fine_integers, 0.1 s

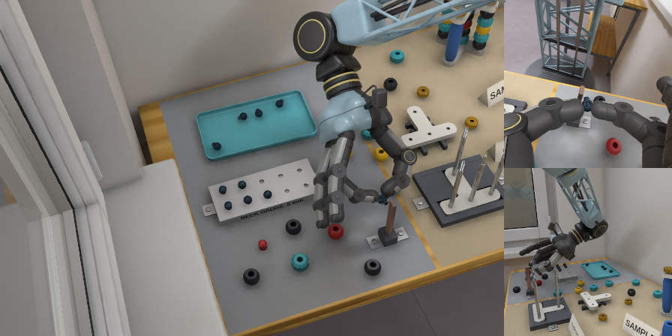R 503 209 880, -87 -9 -48, -19 97 16, 7, tips 0 -17 158, 30 94 176, 0 14 161, -30 94 176. Base. Camera -47 462 1715, 62 -6 -78, -19 -98 -8
50350,20872,87996,2971,-20529,-432,736,0,-1698,15798,3034,9432,17642,0,1367,16082,-3034,9449,17608,0,0,0

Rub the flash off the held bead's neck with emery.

50063,20727,87919,2409,-19603,-655,0,0,-739,15193,3034,9440,17635,0,-249,15151,-3034,9432,17614,-14,1,-1
